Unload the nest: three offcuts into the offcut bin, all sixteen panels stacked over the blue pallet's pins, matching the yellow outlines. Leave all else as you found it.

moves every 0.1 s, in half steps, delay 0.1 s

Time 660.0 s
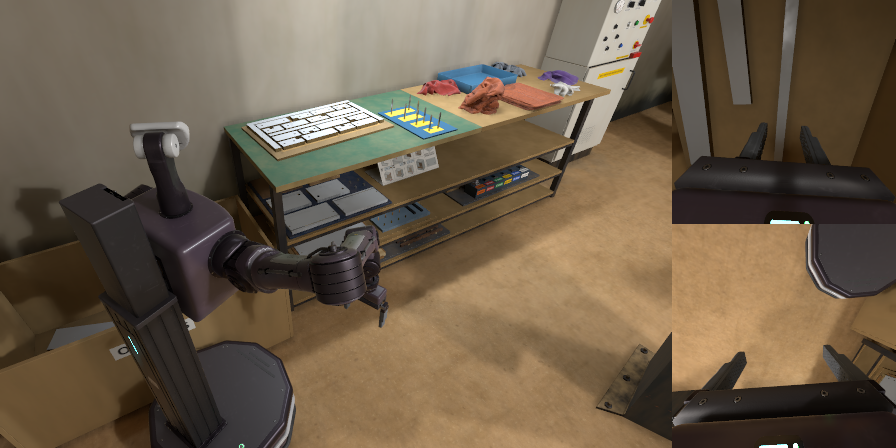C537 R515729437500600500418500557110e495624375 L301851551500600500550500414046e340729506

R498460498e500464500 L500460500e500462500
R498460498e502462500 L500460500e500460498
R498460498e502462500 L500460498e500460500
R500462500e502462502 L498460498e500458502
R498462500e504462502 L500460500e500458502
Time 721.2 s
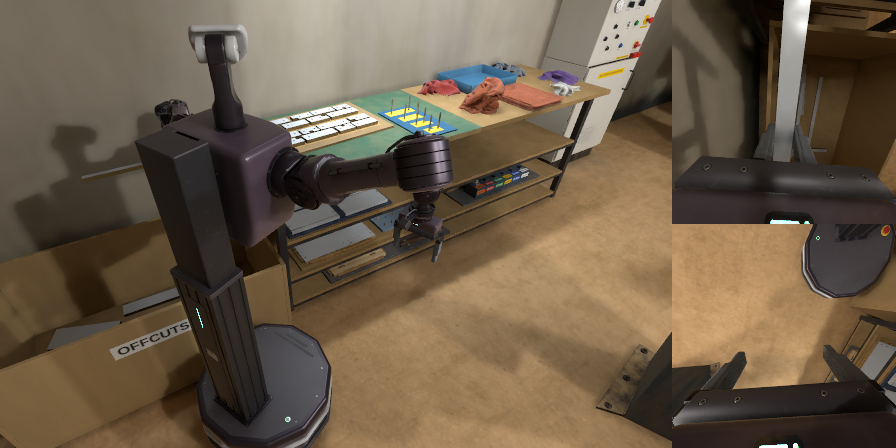C537 R551688460500600500418500557110e532582397 L314712639500600500551500414023e360645567

L505598464
L507598461
L508596457
L510594453
L512594451
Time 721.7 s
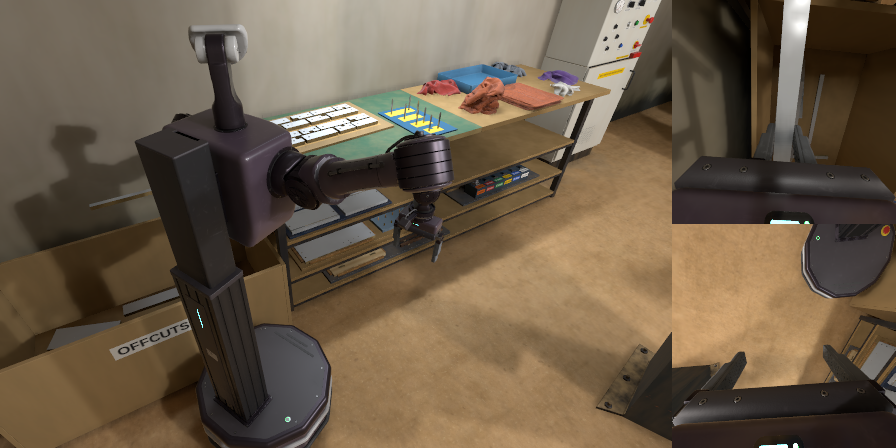C537 R551688460500600500418500557110e532582397 L316740629500600500551500414023e362656562

L515592449
L517590446
L519588444
L522586440
L524584439
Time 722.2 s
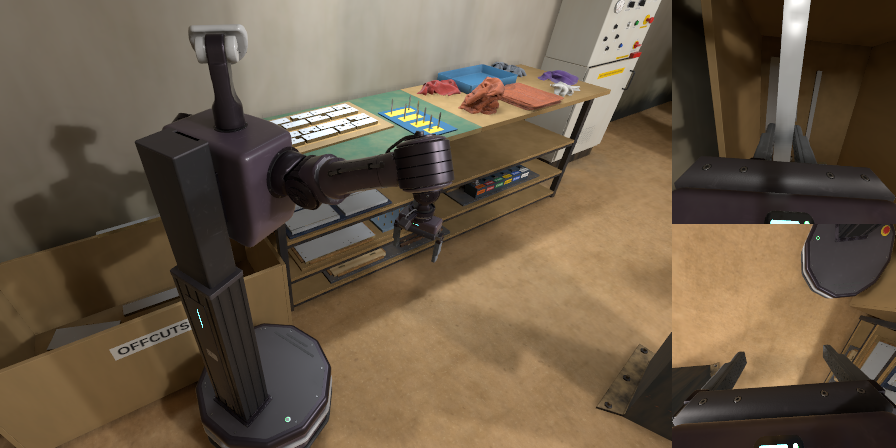C537 R551688460500600500418500557110e532582397 L320767615500600500551500414023e366667554

L526582437
L529578433
L531576431
L529572435
L528564441
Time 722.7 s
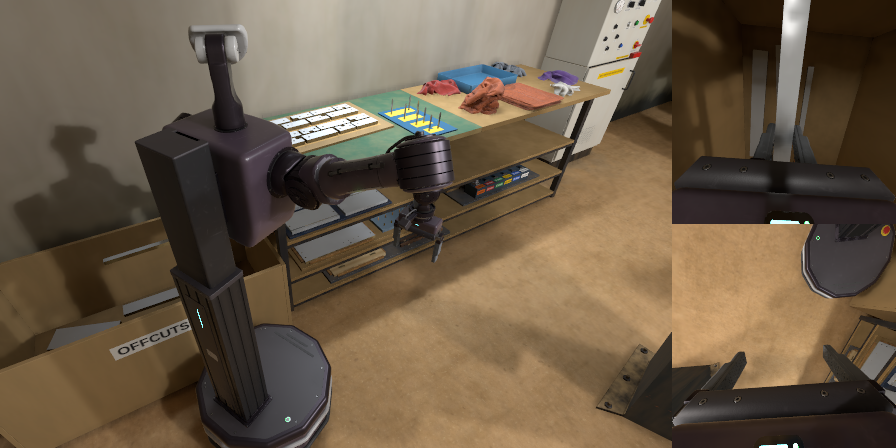C537 R551688460500600500418500557110e532582397 L328790597500600500551500414023e369676545

L520544458
L514526474
L504508488
L501500496
hold
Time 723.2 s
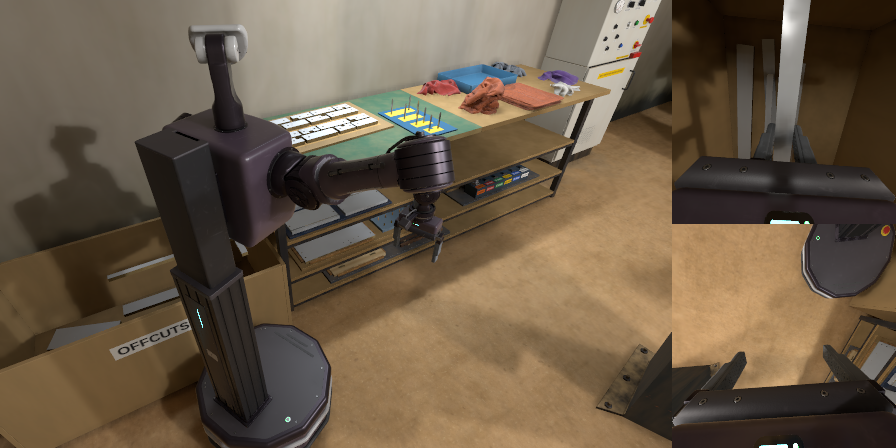C537 R551688460500600500418500557110e532582397 L332799589500600500551500414023e369678542

hold
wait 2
L502498500
L502498502
hold
hold
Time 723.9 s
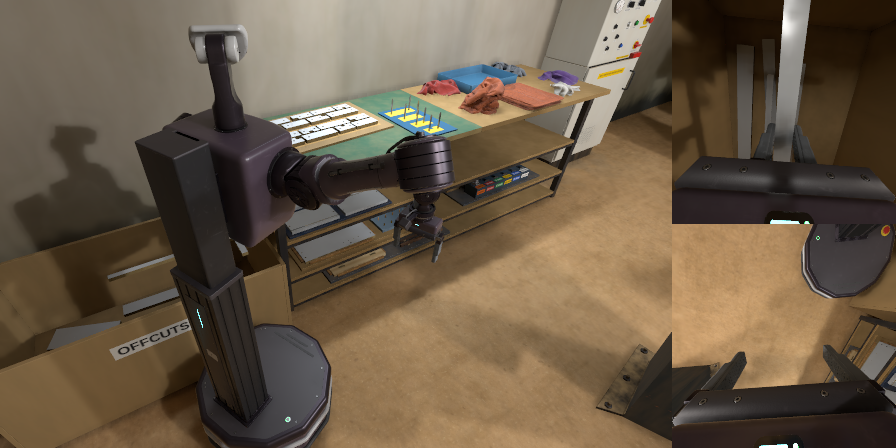C537 R551688460500600500418500557110e532582397 L332799590500600500551500414023e368677543

hold
L500498500e496500501
R500504498 L500502500e496504501
R500512498e502514500 L500508498e504514499
R498520498e502522500 L500516498e504522499
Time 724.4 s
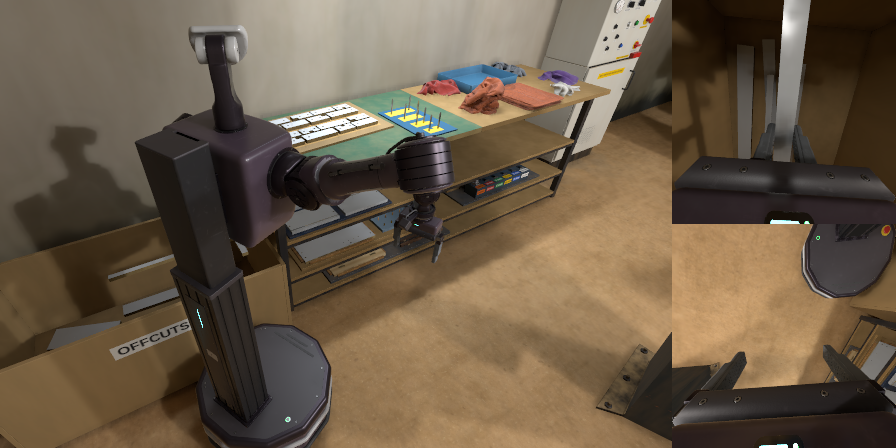C537 R551689460500600500418500557110e533583398 L332800590500600500551500414023e368678543

R498524498e500528500 L500524500e502528500
R500530498e500534500 L498530500e502534500
R500538498e502540502 L498536500e498538502
R500544498e504544503 L500542500e487532506
R498548498e506548503 L500546500e470522510
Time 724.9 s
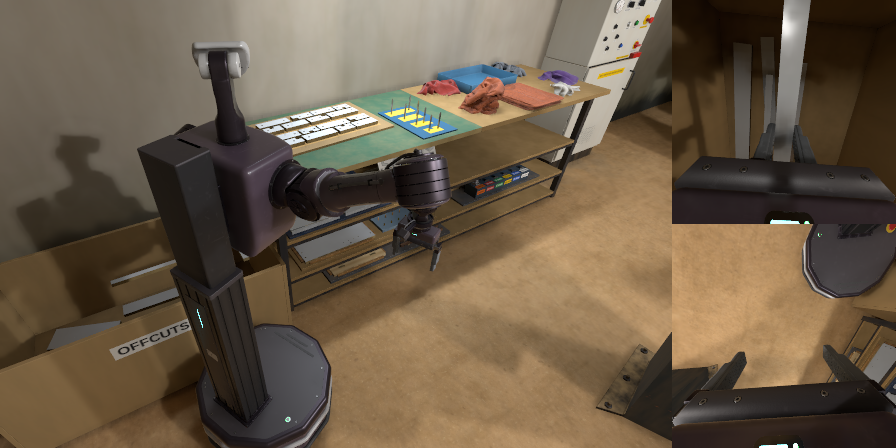C537 R551699460500600500418500557110e533593398 L332810590500600500551500414023e366687543

R498548498e506546503 L498546500e475526505
R500546498e504544503 L496544497e490538499
R501544496e502546500 L500544498e500544498
R501540496e500544500 L500540500e502542502
R500540498e500544500 L500538500e501540504
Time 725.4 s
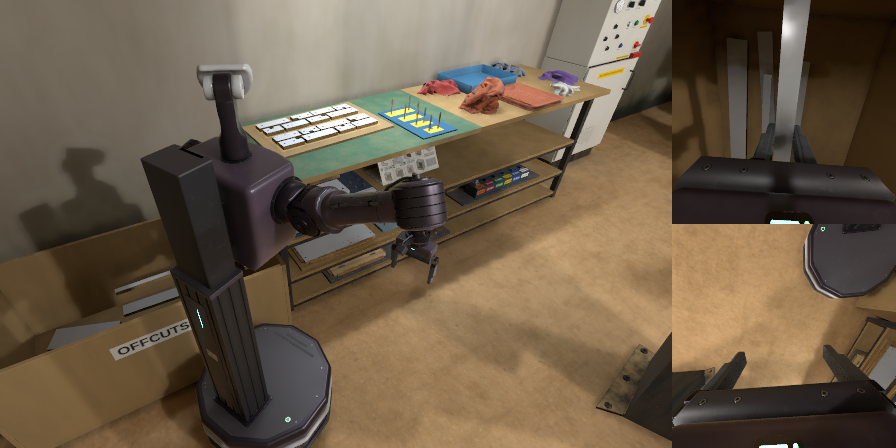C537 R551712460500600500418500557110e533605398 L332823589500600500551500414023e363697544

R500540498e502544500 L500538502e502540502
R498542498e502544500 L500540500e502542500
R498542498e502544502 L500540500e500542500
R500540498e502542502 L500538500e502542500
R500542498e502544500 L498540500e500542500
